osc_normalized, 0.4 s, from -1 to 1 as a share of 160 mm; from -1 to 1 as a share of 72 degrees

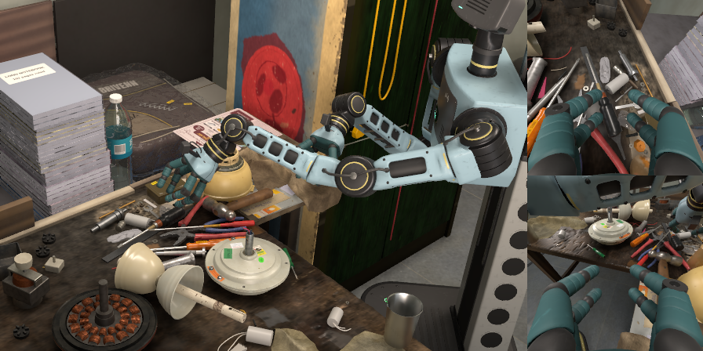R 423 52 117, 42 78 -46, 88 -47 0, 39, tips 19 -28 131, 19 27 131, -19 27 131, -19 -27 131. L 747 142 85, 66 27 -70, 51 -85 16, 34, tips 19 25 131, 19 -25 131, -19 -25 131, -19 25 131. Camera 524 1727 1172, 0 -84 -54, -100 -5 7

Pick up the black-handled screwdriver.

[0.000, 0.000, 0.000, 0.000, 0.000, 0.000, 0.28, 0.000, 0.000, 0.000, 0.000, 0.000, 0.000, 0.000, 0.000, 0.000, 0.000, 0.000, 0.000, 0.011, -0.015, -0.211, 0.036, 0.018, -0.034, 0.40, 0.000, 0.000, 0.000, 0.000, 0.000, 0.000, 0.000, 0.000, 0.000, 0.000, 0.000, 0.000]
